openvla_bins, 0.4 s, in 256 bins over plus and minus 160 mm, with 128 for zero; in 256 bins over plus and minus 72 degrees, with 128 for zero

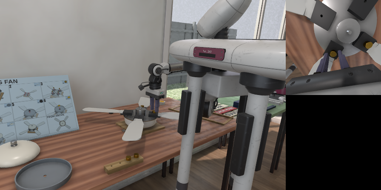R 66 78 1191, -1 96 28, -59 -23 77, 30. Base. Camera 490, 4 -97 -25

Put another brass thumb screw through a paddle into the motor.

92 111 90 130 91 118 70 128 128 128
